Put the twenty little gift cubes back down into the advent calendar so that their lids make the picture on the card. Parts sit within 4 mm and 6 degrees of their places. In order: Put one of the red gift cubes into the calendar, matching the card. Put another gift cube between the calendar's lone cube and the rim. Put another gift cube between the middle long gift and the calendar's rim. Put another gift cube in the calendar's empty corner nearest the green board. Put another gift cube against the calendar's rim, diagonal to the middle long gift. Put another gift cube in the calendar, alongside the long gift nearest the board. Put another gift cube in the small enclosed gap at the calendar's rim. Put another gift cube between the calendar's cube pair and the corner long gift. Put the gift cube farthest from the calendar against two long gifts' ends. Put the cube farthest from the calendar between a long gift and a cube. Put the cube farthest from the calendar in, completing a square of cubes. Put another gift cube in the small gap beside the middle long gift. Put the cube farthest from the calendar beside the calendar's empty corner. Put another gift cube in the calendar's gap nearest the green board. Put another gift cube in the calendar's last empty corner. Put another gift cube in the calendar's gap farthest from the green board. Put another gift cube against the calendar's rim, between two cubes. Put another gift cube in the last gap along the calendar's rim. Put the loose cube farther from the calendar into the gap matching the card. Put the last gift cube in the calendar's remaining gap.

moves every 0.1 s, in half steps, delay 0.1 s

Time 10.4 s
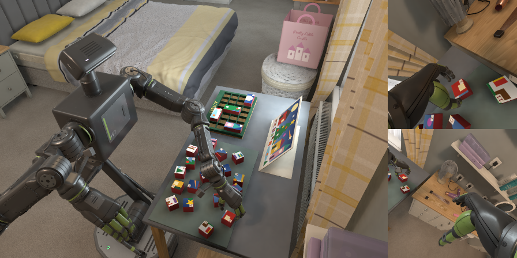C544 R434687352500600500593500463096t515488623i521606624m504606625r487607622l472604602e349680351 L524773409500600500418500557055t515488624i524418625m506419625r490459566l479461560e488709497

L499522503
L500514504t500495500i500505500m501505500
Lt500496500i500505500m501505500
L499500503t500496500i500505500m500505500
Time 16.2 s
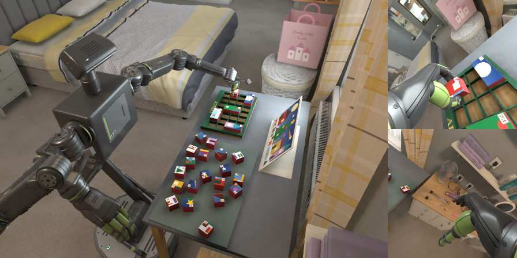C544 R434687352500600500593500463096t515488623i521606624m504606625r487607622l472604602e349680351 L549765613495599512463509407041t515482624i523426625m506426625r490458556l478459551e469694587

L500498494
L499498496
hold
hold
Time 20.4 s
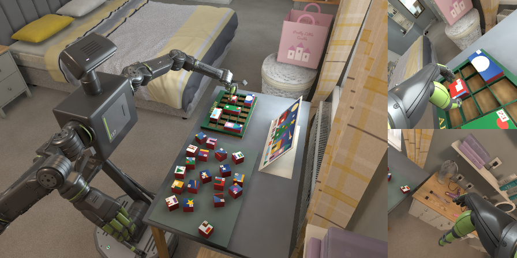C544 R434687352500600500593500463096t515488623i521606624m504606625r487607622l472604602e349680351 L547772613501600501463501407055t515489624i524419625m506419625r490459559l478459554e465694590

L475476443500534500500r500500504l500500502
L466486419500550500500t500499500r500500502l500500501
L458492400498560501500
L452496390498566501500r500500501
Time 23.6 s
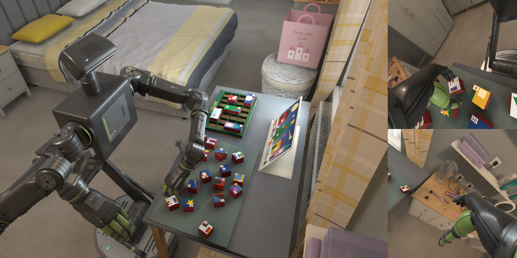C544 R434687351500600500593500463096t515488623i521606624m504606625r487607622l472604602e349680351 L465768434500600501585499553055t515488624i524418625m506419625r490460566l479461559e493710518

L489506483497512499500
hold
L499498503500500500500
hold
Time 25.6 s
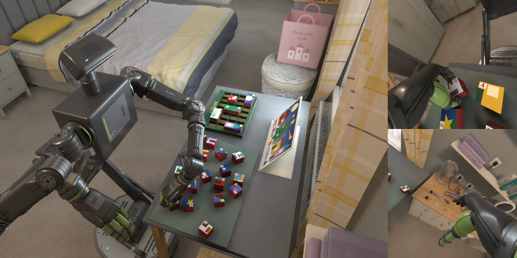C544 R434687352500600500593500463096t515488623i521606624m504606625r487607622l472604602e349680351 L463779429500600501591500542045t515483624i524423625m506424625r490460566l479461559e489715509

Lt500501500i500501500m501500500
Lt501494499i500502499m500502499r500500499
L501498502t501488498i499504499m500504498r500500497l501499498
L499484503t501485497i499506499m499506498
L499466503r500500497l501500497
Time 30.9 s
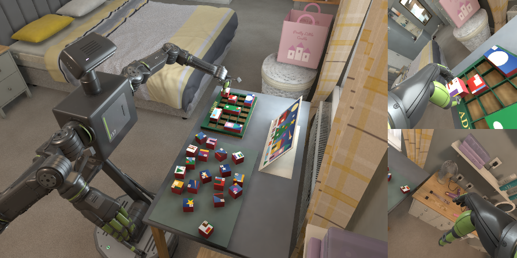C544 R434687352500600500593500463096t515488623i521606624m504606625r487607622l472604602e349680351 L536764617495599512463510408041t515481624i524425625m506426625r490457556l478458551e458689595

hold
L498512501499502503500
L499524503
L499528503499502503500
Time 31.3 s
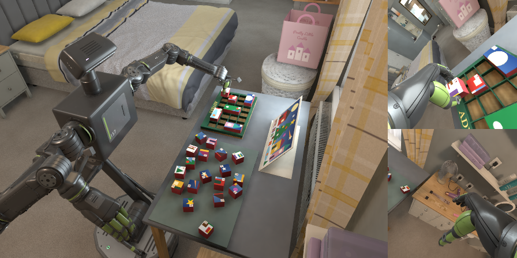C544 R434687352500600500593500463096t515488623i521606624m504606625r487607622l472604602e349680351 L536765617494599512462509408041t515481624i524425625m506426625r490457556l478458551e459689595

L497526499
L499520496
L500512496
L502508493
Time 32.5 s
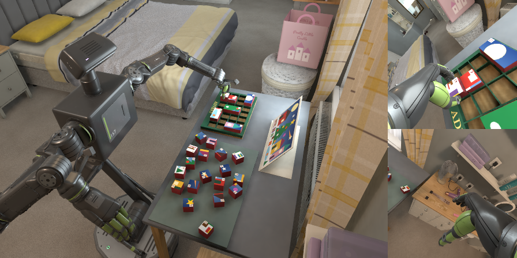C544 R434687352500600500593500463096t515488623i521606624m504606625r487607622l472604602e349680351 L536774618499600500461500408041t515481624i524425625m506426625r490457556l478458551e458690595

L499504498
L499512498
L500514500
L500508500t500489498i500505499m499506498
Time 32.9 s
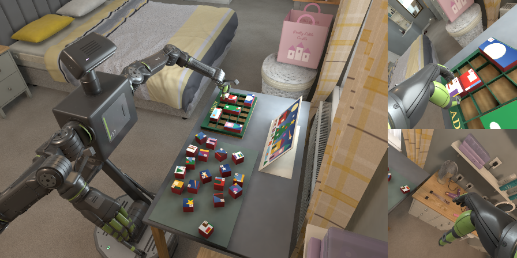C544 R434687352500600500593500463096t515488623i521606624m504606625r487607622l472604602e349680351 L536776618499600500461500408041t515481624i524425625m506426625r490457556l478458551e459691595

L498502501t500496500i500502500m500502500
Lt500501500i500499500m500499500
Lt500503500i500496500m500496500
hold
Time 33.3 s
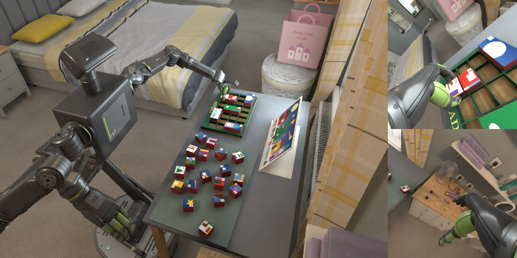C544 R434687352500600500593500463096t515488623i521606624m504606625r487607622l472604602e349680351 L536777618499600500461500408043t515483625i524425625m506425625r490457556l478458551e459691594

Li500498500
L499494498t500504500i500497500m500495500r500501501l500501501
L499472498i500497500m500496500r500501502l500500503
L499448496i500497500r500502506l500501504
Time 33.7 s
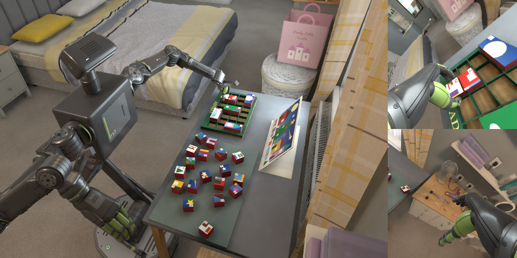C544 R434687352500600500593500463096t515488623i521606624m504606625r487607622l472604602e349680351 L536777618498600500461500408050t515486624i524421625m506421625r490458556l478458551e459691594

L496448484500502500500r500501504l501502506
L492462464500506500500
L484476433500512500500r500500502l500500502
L480484407500516500500l500500502
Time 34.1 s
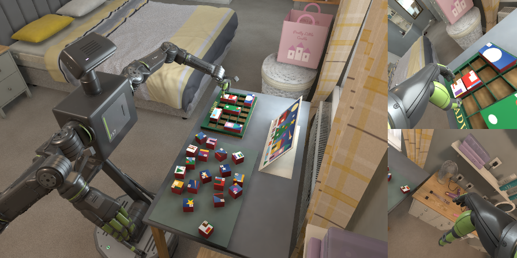C544 R434687352500600500593500463096t515488623i521606624m504606625r487607622l472604602e349680351 L535768614499600500459500409055t515488624i524419625m506418625r490459561l478460557e456687597

L477492387498520501500r500500502
L474498375498522501500r500500502l501501502
L471500372500522500500r500500502
L471500372501522502500r500500502
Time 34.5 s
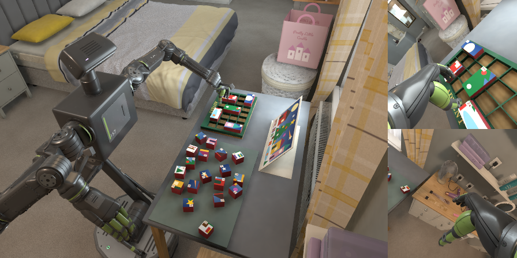C544 R434687352500600500593500463096t515488623i521606624m504606625r487607622l472604602e349680351 L530766592499600500447500415055t515488624i524418625m506418625r490459564l478460559e453685598

L472500369499522503500
L473498371498522501500r500500501
L470498370498522501500
L470500374500522500500e544528470
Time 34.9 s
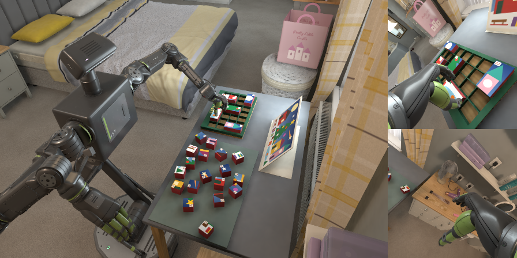C544 R434687352500600500593500463096t515488623i521606624m504606625r487607622l472604602e349680351 L524766564499600501434500425055t515488624i524418625m506418625r490460566l479461560e458689596

L467500373500524500500e550528463
L468498375498522501500
L467500373498522501500
L465500374500522500500
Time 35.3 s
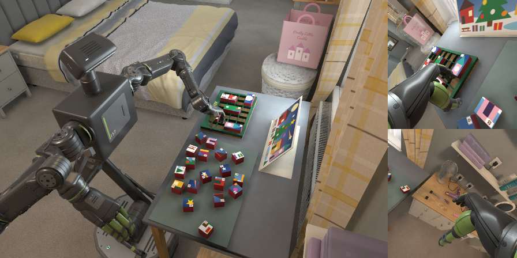C544 R434687352500600500593500463096t515488623i521606624m504606625r487607622l472604602e349680351 L517766537499600501423500437055t515488624i524418625m506418625r490460566l479461560e468696588

L466500376500522500500
L463498375500522500500e557540417
L461498375500522500500e554538408
L461498375500522500500e548536399
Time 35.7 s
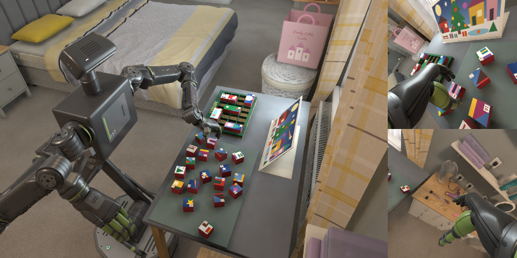C544 R434687352500600500593500463096t515488623i521606624m504606625r487607622l472604602e349680351 L509766509500600501413500450055t515488624i524418625m506418625r490460566l479461560e480706572

L461500375498522501500e540536394
L461498375498524501500e531532389
L458498379500522500500e524526387
L458498379500522500500e516520384
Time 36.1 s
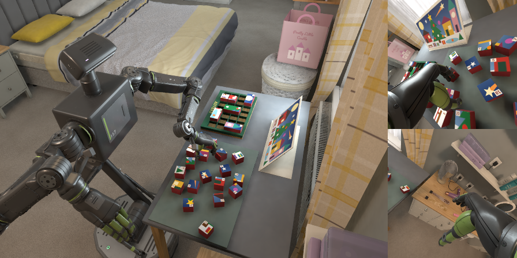C544 R434687352500600500593500463096t515488623i521606624m504606625r487607622l472604602e349680351 L501766482500600501406500466055t515488624i524418625m506418625r490460566l479461560e488714549

L458500379500522500500e507516383
L457500380498522501500e498512387
L457500380497522499500e490508388
L458502383497522499500e483504393
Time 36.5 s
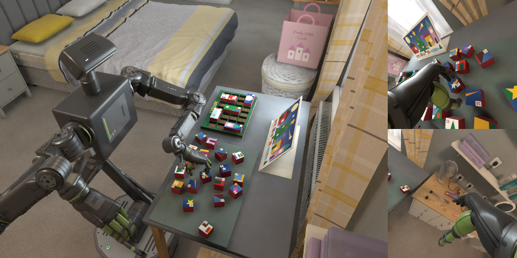C544 R434687352500600500593500463096t515488623i521606624m504606625r487607622l472604602e349680351 L492766455500600501402500481055t515488624i524418625m506418625r490460566l479461560e490717523

L461506395500520500500e479504403
L466510410500516500500e476502417
L474512435497512499500
L483510457497508499500
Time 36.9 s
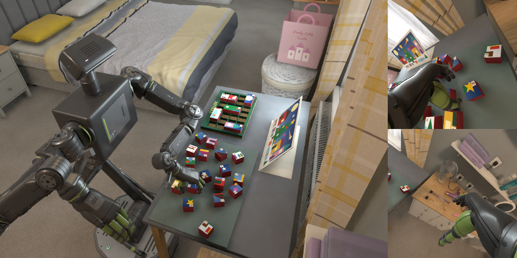C544 R434687351500600500593500463096t515488623i521606624m504606625r487607622l472604602e349680351 L483768432500600502400500495055t515488624i524418625m506418625r490460566l479461560e485718502

L491506482
L496500495498502501500
hold
hold
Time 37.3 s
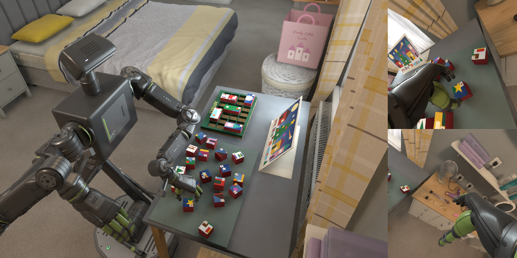C544 R434687352500600500593500463096t515488623i521606624m504606625r487607622l472604602e349680351 L481770426500600501400500499055t515488624i524418625m506418625r490460566l479461560e483719497

hold
hold
L500498504
L500498506
hold
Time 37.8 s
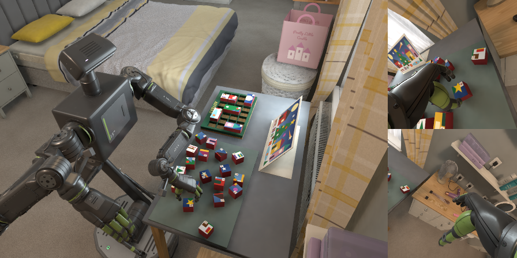C544 R434687352500600500593500463096t515488623i521606624m504606625r487607622l472604602e349680351 L481770426500600500400500500055t515488624i524418625m506418625r490460566l479461560e483719498

hold
hold
L497512503500502500500
L495526504500504500500
L496532506
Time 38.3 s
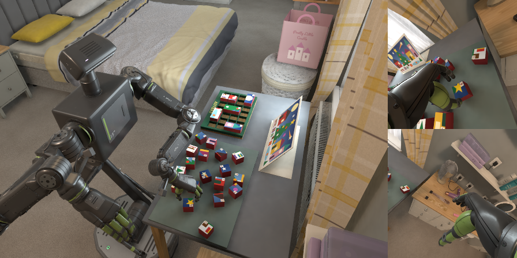C544 R434687352500600500593500463096t515488623i521606624m504606625r487607622l472604602e349680351 L481771426500600501400500500055t515488624i524418625m506418625r490460566l479461560e483719498

L499530503t500495500i500505500m500505500
L499524503
L498514501t500495500i500505500m500505500
L499506503t500496500i500505500m500505500
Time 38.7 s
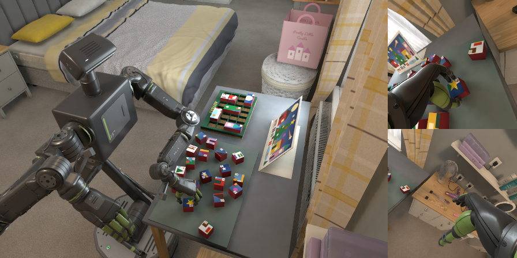C544 R434687352500600500593500463096t515488623i521606624m504606625r487607622l472604602e349680351 L481778427500600501400500501048t515485624i524422625m506422625r490460566l479461560e482722499

L499500503t500496500i500505500m500505500
Lt500501500i499500500m501500500
Lt500494499i499501500m500501499l500500499
L499496503t501488498i499504499m500504498r500500497l500500497
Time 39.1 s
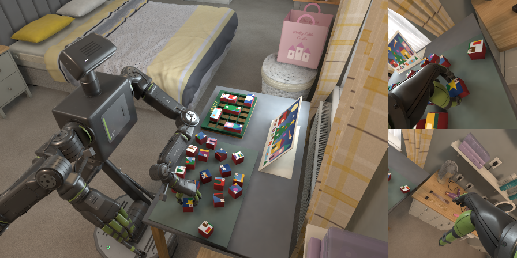C544 R434687352500600500593500463096t515488623i521606624m504606625r487607622l472604602e349680351 L481778427500600501400500501044t515484625i524425625m507425625r490460566l479461560e481723499

L499482503t501485497i500507499m499507498l501500497
L499466503t501487498r500500497e509480496
L499450503t501486498i500508499m500508499r500500497l501499497
L501440504
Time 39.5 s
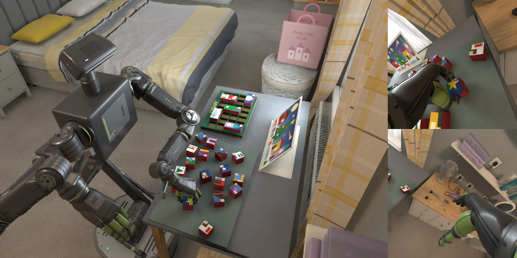C544 R434687352500600500593500463096t515488623i521606624m504606625r487607622l472604602e349680351 L481774427500600500400500501041t515481624i524425625m506425625r490460562l479461557e482721499

L507444517500498500500r500500497l500500498
L516454535500494500500i499507499r500499497l500500498
L529470562502486499500e523484542
L545480586503480501500r500499498l500499498e537464561
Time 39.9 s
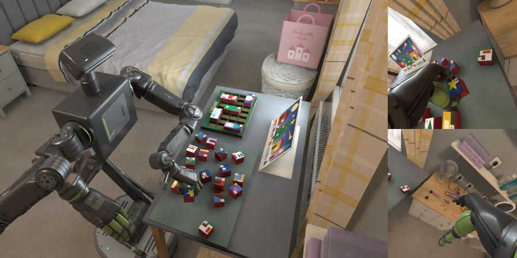C544 R434687352500600500593500463096t515488623i521606624m504606625r487607622l472604602e349680351 L483763431500600500400500498041t515482624i524426625m507426625r490459559l479460554e486717501

L554490603503478501500e545438575
L559496616503476501500r500499498l500499498e544418584
L559498621503472501500e530432591
L559498621504472500500e512464596
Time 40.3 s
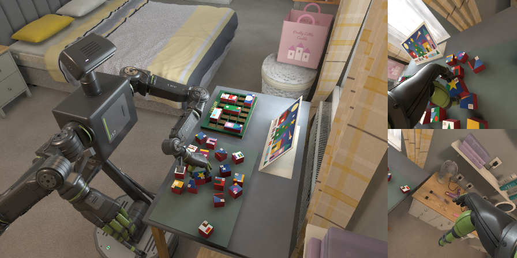C544 R434687352500600500593500463096t515488623i521606624m504606625r487607622l472604602e349680351 L495762454500600502402500481041t515482624i524426625m507426625r490458557l478459551e494705517

L560498618504474500500e502478603
L561498620504474500500e493484602
L561498620504472500500e487482598
L560498618503472501500e480482592
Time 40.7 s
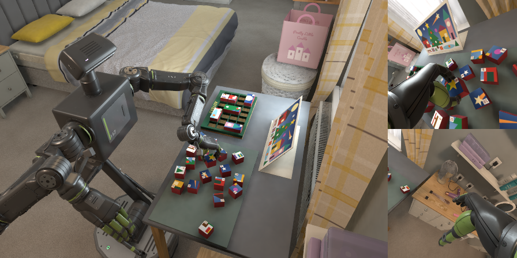C544 R434687352500600500593500463096t515488623i521606624m504606625r487607622l472604602e349680351 L509762479499600504408500462041t515482624i524426625m507426625r490458556l478459551e495699539

L560498618503474501500e476480585
L560498618504474499500
L560498618504474499500
L560498618504474499500
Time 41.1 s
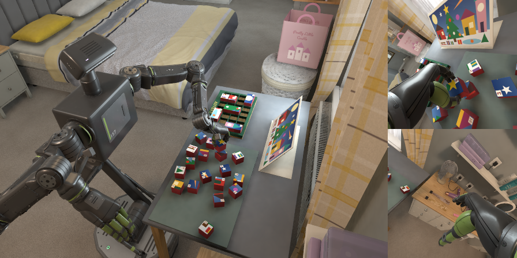C544 R434687352500600500593500463096t515488623i521606624m504606625r487607622l472604602e349680351 L522762504497600506417501444041t515482624i524426625m507426625r490458556l478459551e491695558

L560498618504474499500e470486555
L561498620504472499500
L560498618504474499500
L560498618504474499500
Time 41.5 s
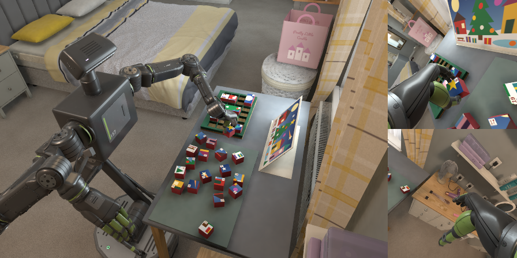C544 R434687352500600500593500463096t515488623i521606624m504606625r487607622l472604602e349680351 L535762530496600508430503429041t515482624i524426625m507426625r490458556l478459551e484692571

L560498618504474499500
L559498616503474497500
L559498616505474496500
L558500615505474496500e509502490
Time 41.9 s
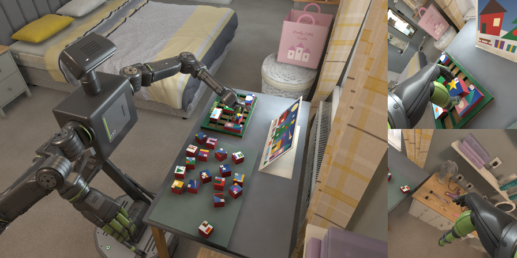C544 R434687352500600500593500463096t515488623i521606624m504606625r487607622l472604602e349680351 L549762555495599510445505417041t515482624i524426625m507426625r490458556l478459551e480692576

L554504603503476497500e516502481
L545506587503480497500
L531506563504486499500
L521504541504490499500
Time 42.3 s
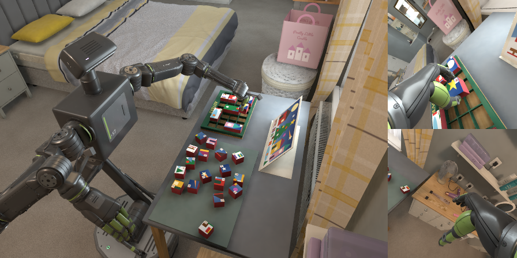C544 R434687352500600500593500463096t515488623i521606624m504606625r487607622l472604602e348679351 L560763576494599511460508409041t515482624i524426625m507426625r490458556l478459551e482693573

L511502517
hold
L499496498
hold
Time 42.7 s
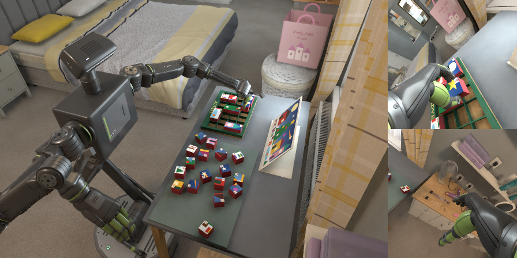C544 R434687352500600500593500463096t515488623i521606624m504606625r487607622l472604602e348679351 L562764580494599512463509408041t515482624i524426625m507426625r490458556l478459551e484694570

hold
hold
L499498498
L499498496
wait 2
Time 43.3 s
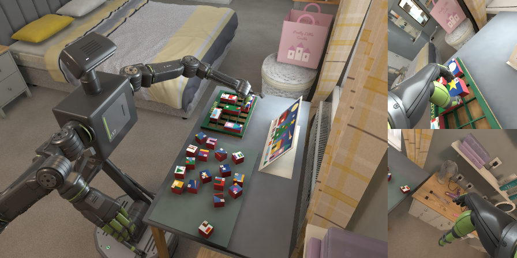C544 R434687352500600500593500463096t515488623i521606624m504606625r487607622l472604602e348679351 L562764580494599512463509408041t515482624i524426625m507426625r490458556l478459551e484694570

hold
L497512503
L493526505503498501500
L494530502
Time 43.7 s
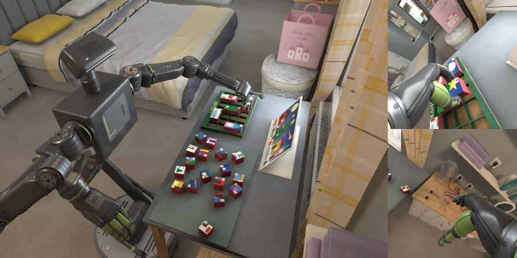C544 R434687352500600500593500463096t515488623i521606624m504606625r487607622l472604602e348679351 L562766580494599512463509408041t515482624i524426625m507426625r490458556l478459551e484695570

L496526501
L499520498
L500514496
L502508495
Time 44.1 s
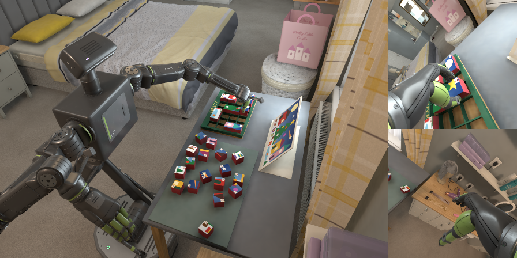C544 R434687352500600500593500463096t515488623i521606624m504606625r487607622l472604602e348679351 L561772580494599513463510408041t515482624i524426625m507426625r490458556l478459551e485698568

L500508496499500498500
L498506501494500496500
L496504506487500494500
L493504509484500493500
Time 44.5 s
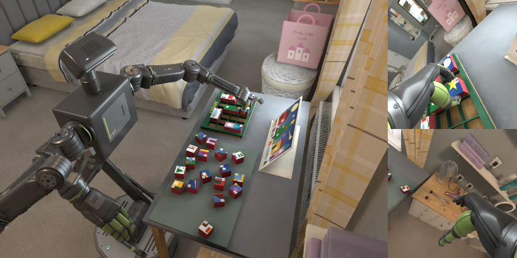C544 R434687352500600500593500463096t515488623i521606624m504606625r487607622l472604602e348679351 L562773579496599510463508407041t515481624i524426625m506426625r490458556l478459551e485699567

L493504509486500493500
L496500506491500495500
hold
hold
